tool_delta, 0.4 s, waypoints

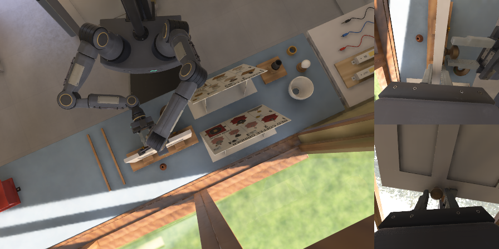R -192 1277 88, 41 0 -91, 88 26 40, 40. L -135 1278 75, -2 100 -1, -41 0 91, 19. Base. Camera 1520, 0 99 14, 100 0 0

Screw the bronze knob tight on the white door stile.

R502501502500500469501 L500500500500501500482 B499500500
